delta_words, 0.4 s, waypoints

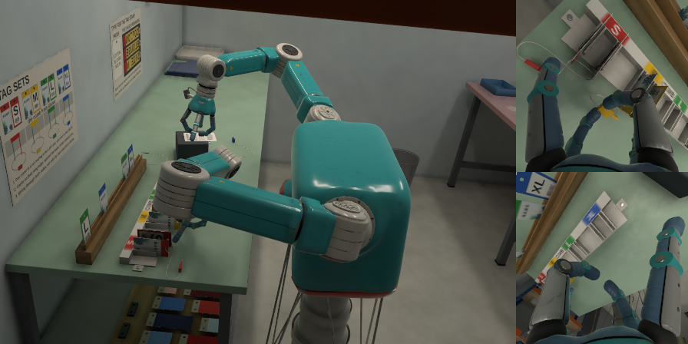R -146 605 1381, -18 97 -16, 98 17 -5, 13, tips 0 -13 111, 94 0 111, 0 13 111, -96 0 108. L -142 723 1059, -47 88 0, -88 -47 9, 9, tips 0 11 111, 76 0 122, 0 -12 111, -85 0 117. Base. Camera 788, 4 46 89, 100 -8 0

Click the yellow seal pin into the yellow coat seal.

R right 1 up 3 away 9 tipleft 1 open 1t500500500i503500497m500500500r500500500 L right 17 down 37 away 8 tipright 24 close 9t500485487i500500500m500523479r499500500 B500500500
